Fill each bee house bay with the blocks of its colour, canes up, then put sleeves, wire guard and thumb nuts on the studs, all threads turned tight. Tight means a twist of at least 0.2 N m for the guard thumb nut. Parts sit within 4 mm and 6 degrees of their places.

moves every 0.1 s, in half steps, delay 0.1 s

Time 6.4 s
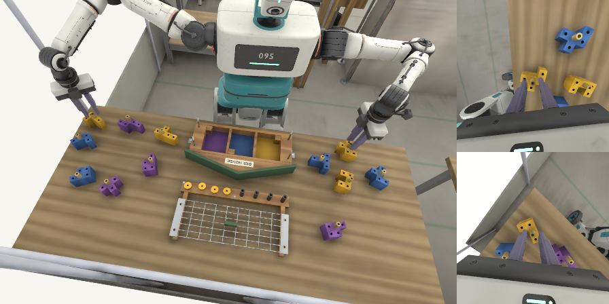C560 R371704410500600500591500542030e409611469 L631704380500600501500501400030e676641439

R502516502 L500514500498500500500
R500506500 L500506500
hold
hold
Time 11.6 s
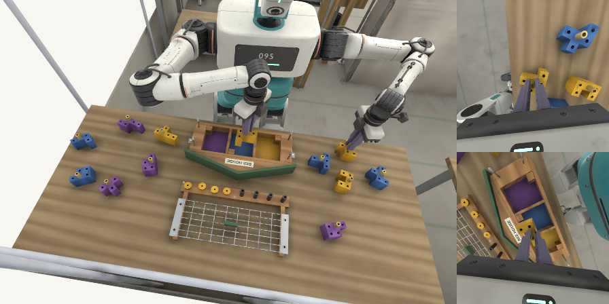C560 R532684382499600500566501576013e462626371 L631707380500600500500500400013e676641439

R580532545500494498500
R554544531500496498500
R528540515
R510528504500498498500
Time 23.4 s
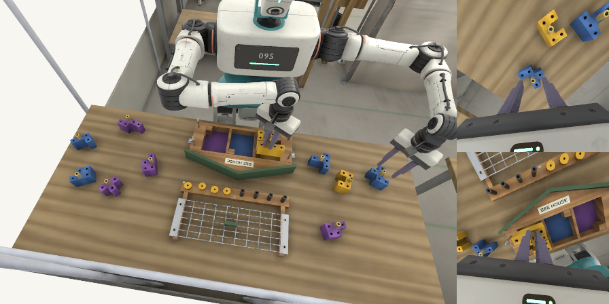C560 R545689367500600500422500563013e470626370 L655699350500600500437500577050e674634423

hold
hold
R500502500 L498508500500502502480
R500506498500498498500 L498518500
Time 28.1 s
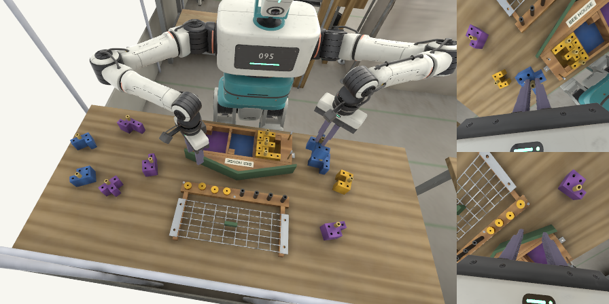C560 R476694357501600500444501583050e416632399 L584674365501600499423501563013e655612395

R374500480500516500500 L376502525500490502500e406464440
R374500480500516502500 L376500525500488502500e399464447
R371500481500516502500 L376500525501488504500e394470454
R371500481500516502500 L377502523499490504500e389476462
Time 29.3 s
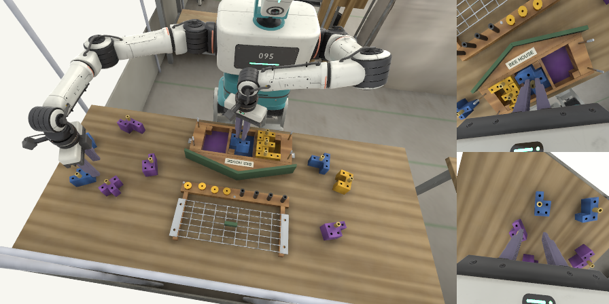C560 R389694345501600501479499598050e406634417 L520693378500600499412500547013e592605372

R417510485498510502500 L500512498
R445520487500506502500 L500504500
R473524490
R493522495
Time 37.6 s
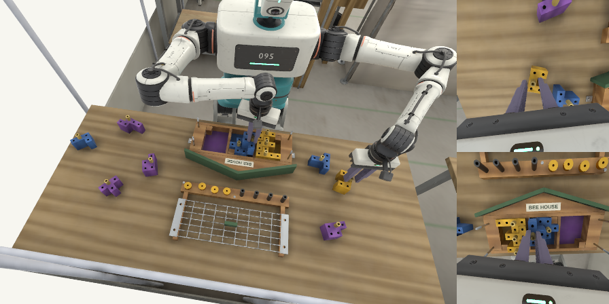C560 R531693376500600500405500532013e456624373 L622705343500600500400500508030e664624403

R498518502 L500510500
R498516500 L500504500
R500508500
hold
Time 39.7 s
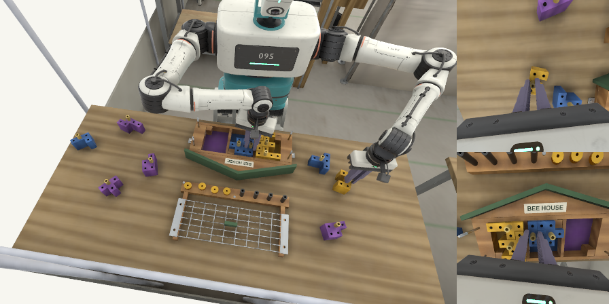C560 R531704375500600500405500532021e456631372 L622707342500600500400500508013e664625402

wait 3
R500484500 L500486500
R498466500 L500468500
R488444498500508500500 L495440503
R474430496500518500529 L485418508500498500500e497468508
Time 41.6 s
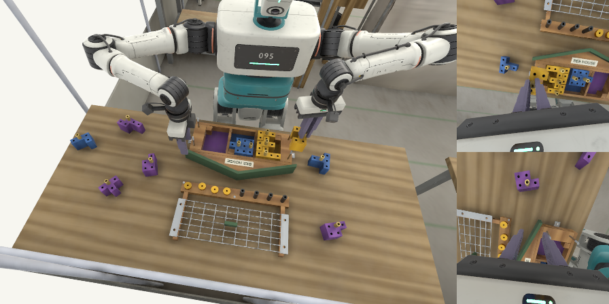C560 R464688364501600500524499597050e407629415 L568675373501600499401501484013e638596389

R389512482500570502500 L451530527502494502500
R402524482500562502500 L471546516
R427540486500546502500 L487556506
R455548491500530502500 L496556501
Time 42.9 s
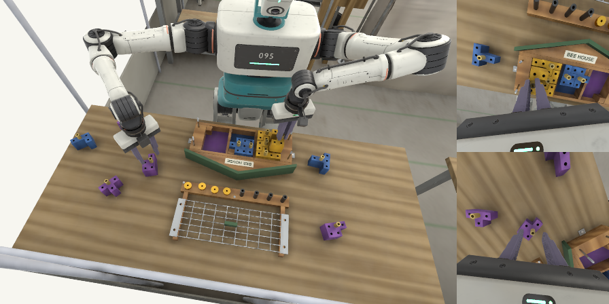C560 R437700359500600500575500566050e403634426 L558691378500600500402500479013e630599381

R498526500 L500508498
R500532500 L500512500
R500528500
R500520498
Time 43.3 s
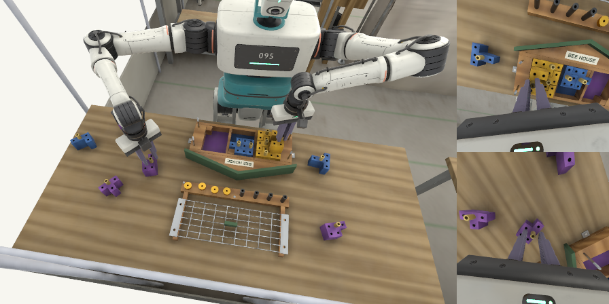C560 R437706359500600500575500566030e403635426 L559693378500600500402500479013e629600381

R500510500
hold
hold
L500500500
R500500498500500500470 L500502500
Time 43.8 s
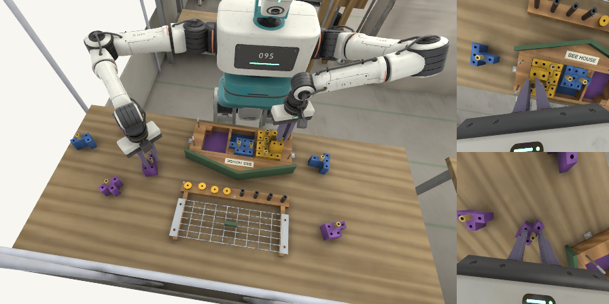C560 R437707359500600500575500566030e403636426 L558693378500600500402500479013e629600381

L500510500
R500500500 L498516500
L498518500e494502497
L500516500e496500499
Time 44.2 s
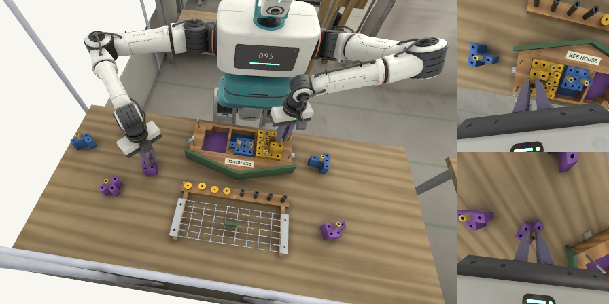C560 R437707359500600500575500566013e403636426 L558695378500600500402500479013e629601380

hold
hold
hold
L500512500
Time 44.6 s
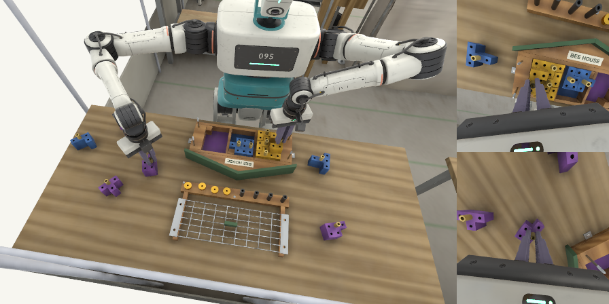C560 R437707359500600500575500566013e403636426 L558697378500600500402500479013e628601380

L500522500
L500526500
L500524500
L500520502
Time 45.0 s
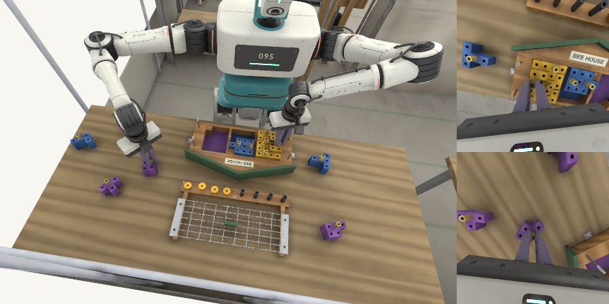C560 R437707359500600500575500566013e403636426 L558701378500600500402500479013e627603378

L500514500
L500510500
L500506500
hold
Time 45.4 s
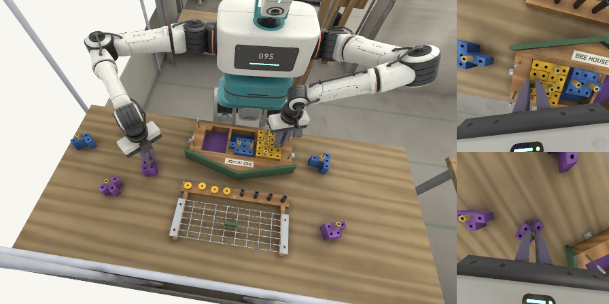C560 R437707359500600500575500566013e403636426 L558704378500600500402500479013e626605377

hold
L500502500500500500510
L500502500500500500508
hold
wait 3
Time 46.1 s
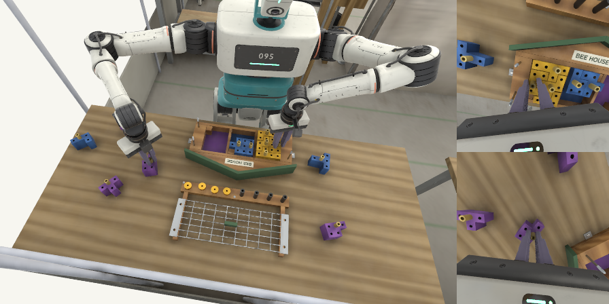C560 R437707359500600500575500566013e403636426 L558705378500600500402500479021e626605377

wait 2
R502484500500496500500 L500484500
R508462503500490500500 L502464498
R517432509500474500500e502482498 L509440497500504500500
R528408513500456500500e503476494 L521426493500512500529
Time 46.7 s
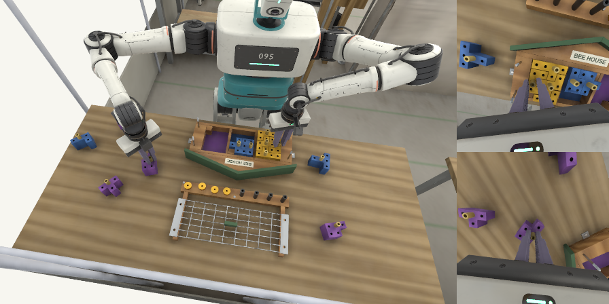C560 R438702359500600500571500570013e403634426 L559699377500600500402500480021e629602380

R542396519500436500500e506472487 L547440485500526500500
R551398524502420500500e509468479 L573464477500542500500
R555418525502414500500 L598484469500556500500
R557444525502412500500 L615498464500564500500e597548562
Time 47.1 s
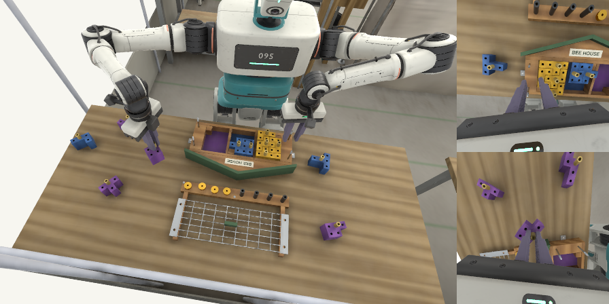C560 R446682363500600499535501594013e404629424 L568688375499600500400499498042e640602387

R557472525502412500500 L615510464500566498500e585550562
R555490525500410500500 L607522467498560498500e568550558
R555500525500410498500 L581538473498546498500
R557502525502412498500 L554550482499532496500
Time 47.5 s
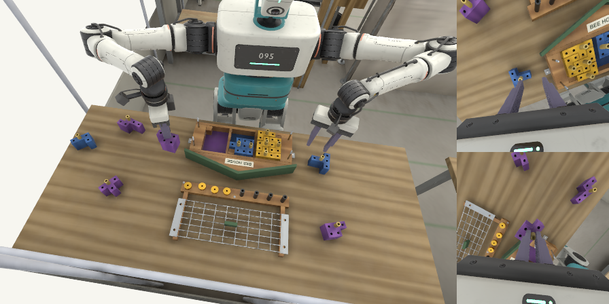C560 R458674369499600499469500595013e406626420 L592690367499600500410499544050e660613400

R555500525500412500500 L528544490499516496500
R555500525500412500500 L509530495
R555500525500412498500 L502514500500500500500
R555500525502412498500e517490468 L500504500
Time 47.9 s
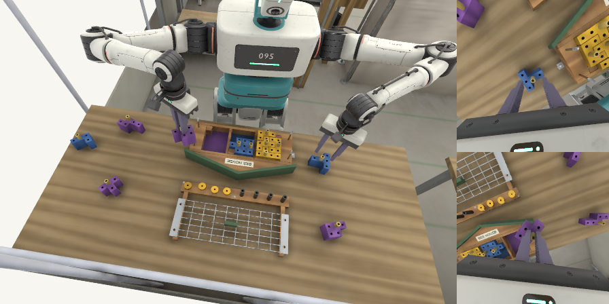C560 R472675375500600499412500548013e410625412 L599699365500600500417500556050e663619403

R554500527502412500500e522486465 L500500500500500500500
R553500525500414500500e524488463
R545508520500428498500
R534520516500446498500
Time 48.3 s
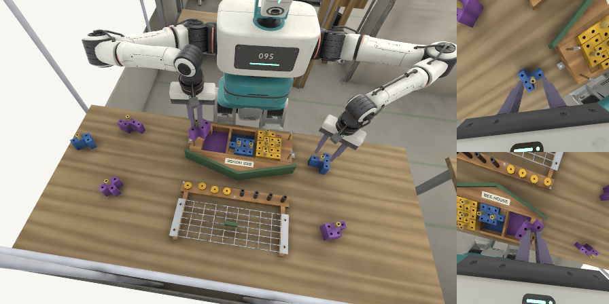C560 R482675380499600500400499492013e413623406 L599699365500600500417500556050e663619403

R521540509500466500500
R511556506500482500500
R504566503
R500566500
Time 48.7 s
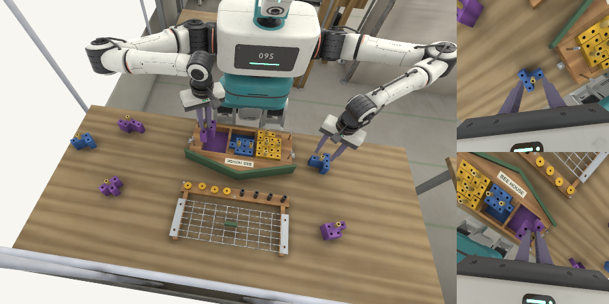C560 R487685382500600500407500463013e415628402 L599699365500600500417500556050e663619403

R498550500
R500530500
R500514500e500496502
Re500492502
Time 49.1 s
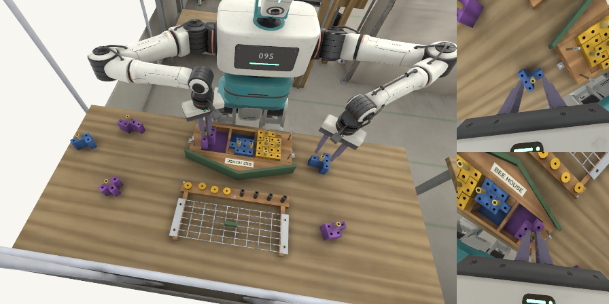C560 R487694382500600500407500463013e415631402 L599699365500600500417500556050e663619403

R500498500
hold
L500502500500500500480
R500500500 L500510500
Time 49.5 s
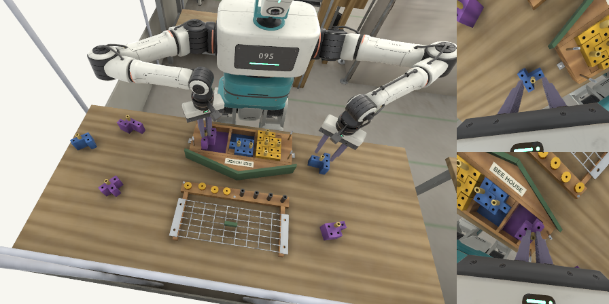C560 R487694382500600500407500463013e415630402 L599699365500600500417500556050e663619403

R500502500 L498518500
R500508500500500498500 L498526500
R498512500 L500530500
L500528500
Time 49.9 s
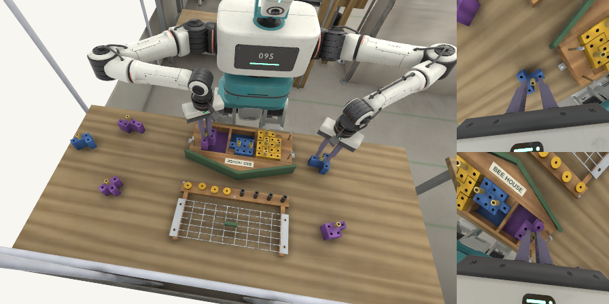C560 R487696382501600500407501463013e414631402 L599704365500600500417500556030e663620402

R500502500 L500520500
L500510500
hold
hold
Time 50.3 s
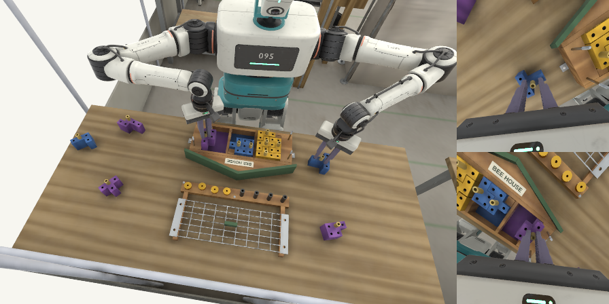C560 R487696382501600500407501463013e414631403 L599707365500600500417500556030e663622401

hold
R500510500 L500500500500502500470
R500522500
R500526502
R500524500
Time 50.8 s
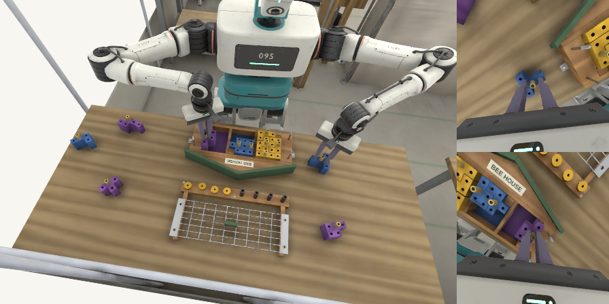C560 R487699382501600500407501463013e414633402 L599707365500600500418500557030e663622401

R498520500
R496514497
R498510500
R500506500
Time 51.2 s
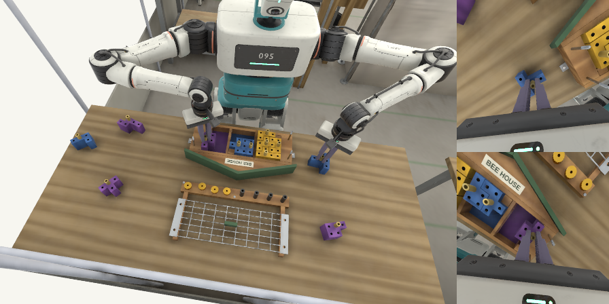C560 R487703382501600500407501463013e414635403 L599707365500600500418500557013e663622401

hold
R500500500
R500500500
hold
R500500500498500500510
R500500500498500500508
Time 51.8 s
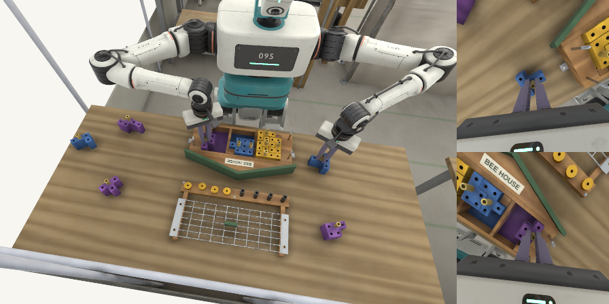C560 R487704382501600500407501463013e414635403 L599707365500600500418500557013e663622401

hold
hold
hold
hold
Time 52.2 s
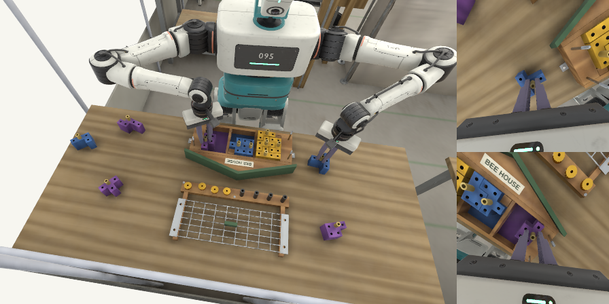C560 R487704382501600499407501463023e414635403 L599707365500600500418500557013e663622401

hold
hold
R500484500 L498484500500502500500
R500464500 L491464503500508500500
R498440500 L478436509500524500500e490468498
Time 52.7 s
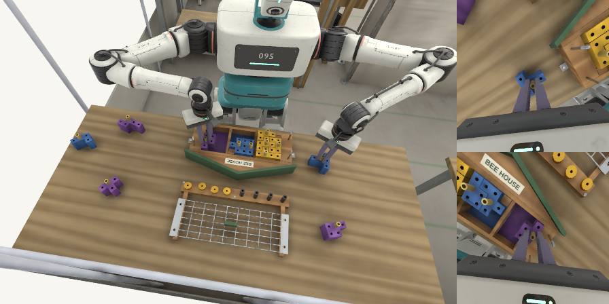C560 R487703382501600499407500463021e414635403 L599706365500600500418500558013e663622401

R492426497502506500529 L462412512498542500500e477454490
R474442486502520500500 L445398517500562498500e469448481
R452466474500538500500 L432398521500576498500e458448471
R424486459500558500500 L423416524502584500500e451452466
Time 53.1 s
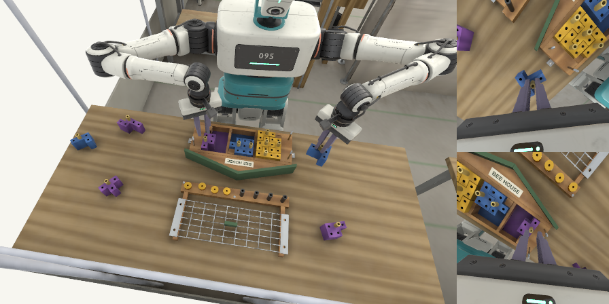C560 R484690381501600500405500469021e413629405 L591688367500600499439501580013e659613399

R401496446500574500500 L421440526502586500500e445458463
R390502440502584500500 L421470526500586500500
R386500439500588502500 L421490524500588502500
R385500437500588502500 L421500524502588502500
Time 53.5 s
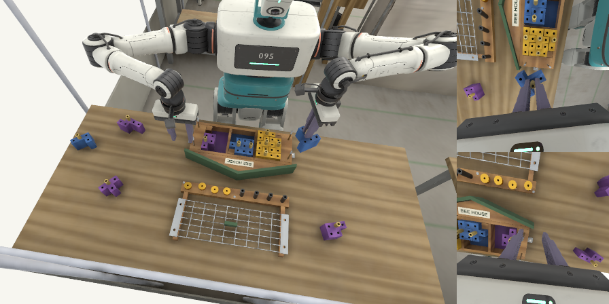C560 R464688370501600500402501521050e406631417 L574675373501600499499501600013e647604391

R385500435500588502500 L421500524502586500500e432492455
R385502437500590502500 L421500524500586500500e427492460
R385502437500590502500 L423500524500586502500e427500462
R385500437500588502500 L423500526500586502500e427506464
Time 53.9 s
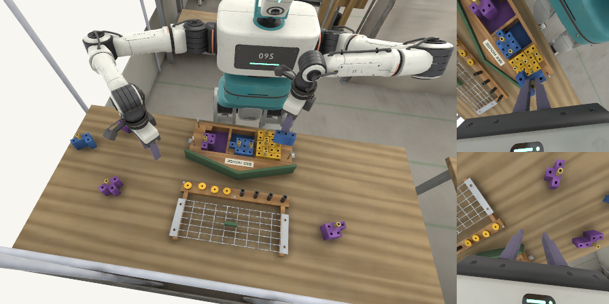C560 R436688355501600500444500583050e405633421 L555675379501600500567500574013e628603378

R387502435499588504500 L421500524500586502500e422508467
R393510438499584504500 L421500524500588500500e420512471
R402520444498574502500 L423500524500588500500e419514475
R424538457498558502500 L423504524500586502500e420516481
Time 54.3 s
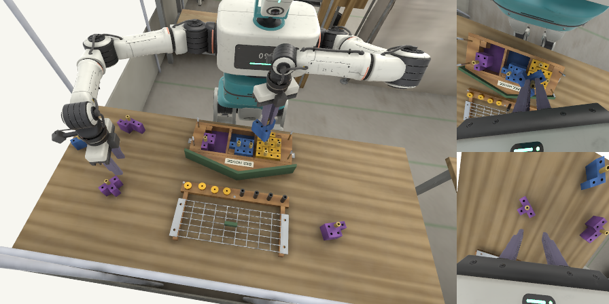C560 R412689342501600501505499600050e407633414 L538675384501600500599499517013e609605372

R450550470497538504500 L427510523502580502500e423518486
R477544482499520504500 L440524519500568502500
R493530491 L455540515500552502500
R500514498 L472556510500532502500
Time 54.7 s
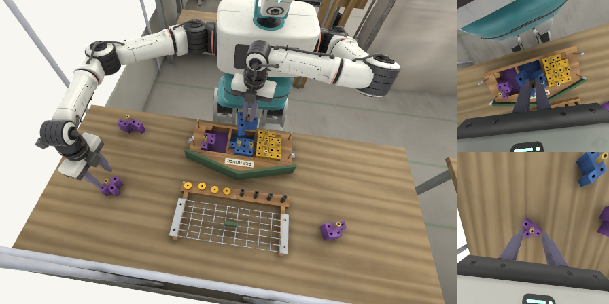C560 R403697337501600501529499596050e409634411 L525677388501600500594499467013e597608370

R500504500 L487560504500514500500
L496546501
L500528500
L502514500
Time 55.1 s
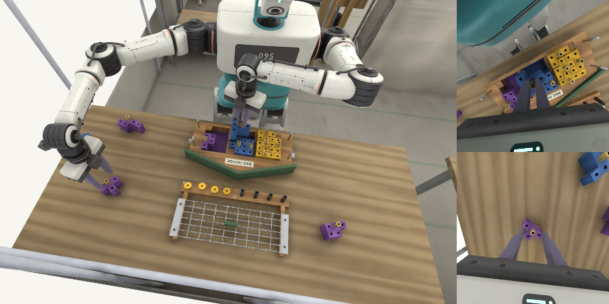C560 R403699336500600500529500596050e409635411 L521689389500600500588500453013e592616367

hold
L500498500
L500498500500502500500
hold
